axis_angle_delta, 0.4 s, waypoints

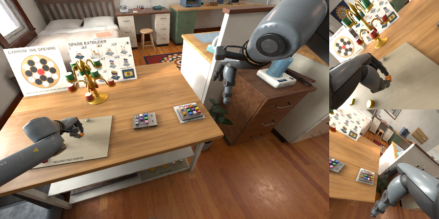R 493 -154 1142, 0 0 -100, 100 0 0, 96, tips 17 -13 122, 29 106 123, 6 107 125, -18 107 121. L 480 452 843, 4 1 -100, -95 -30 -4, 3, tips 17 -32 123, 25 -59 125, 6 -44 72, -13 -40 65. Camera 130 6 1405, 69 5 -72, 7 -100 0

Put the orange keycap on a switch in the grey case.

right position: 0.0 0.0 0.0
left position: 4.6 -14.0 3.7; rotation: 0.09 -0.72 0.68 6.7; gripper: 0.0; thumb: 0.1 -0.3 -0.1; index: 0.0 0.4 -0.1; middle: 0.0 0.0 0.0; ring: 0.0 0.0 0.0
